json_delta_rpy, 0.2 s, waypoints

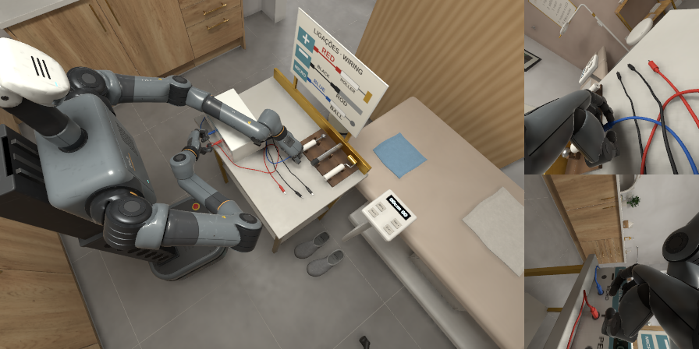R 360 116 882, 72 11 -69, 4 98 20, 10, tips 17 28 108, 26 65 109, 6 44 74, -13 41 66. L 655 -87 824, 24 2 -97, -37 93 -8, 4, tips 17 -32 107, 25 -61 109, 6 -44 75, -13 -40 66. Base. Camera 293 -487 1827, 19 35 -92, 88 -47 0

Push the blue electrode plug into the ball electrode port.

{"right": {"position": {"x": -0.5, "y": 0.6, "z": 0.9}, "grip": 0.10, "thumb": {"thumb_x": -0.2, "thumb_y": -0.3, "thumb_z": -0.1}, "index": {"index_x": -0.4, "index_y": 0.5, "index_z": 0.0}, "middle": {"middle_x": 0.0, "middle_y": 0.0, "middle_z": 0.1}, "ring": {"ring_x": -0.2, "ring_y": -0.4, "ring_z": -0.4}}, "left": {"position": {"x": 0.0, "y": 0.0, "z": -0.1}, "thumb": {"thumb_x": -0.7, "thumb_y": -0.6, "thumb_z": 0.0}, "index": {"index_x": -0.2, "index_y": -0.6, "index_z": 0.1}, "middle": {"middle_x": 0.0, "middle_y": -0.1, "middle_z": 0.5}, "ring": {"ring_x": -0.1, "ring_y": -0.3, "ring_z": 0.0}}, "base": {"forward": 0.1, "left": 0.0, "turn_left": 0.0}}
